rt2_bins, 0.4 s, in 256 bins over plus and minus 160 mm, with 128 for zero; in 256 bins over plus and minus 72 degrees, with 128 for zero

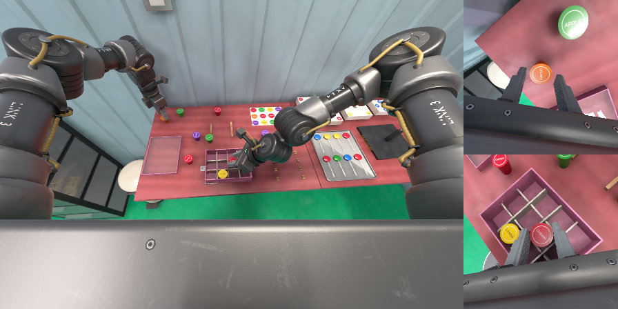R 406 -6 64, 26 54 -80, 90 -44 0, 36. L 660 330 49, 0 0 -100, -67 -74 0, 45. Base. Head 0 60. Camera 118 0 599, 50 0 -86, 0 -100 0

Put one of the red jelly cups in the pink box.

0 128 128 118 128 128 128 137 128 128 122 128 128 128 160 128 128 128 128 128
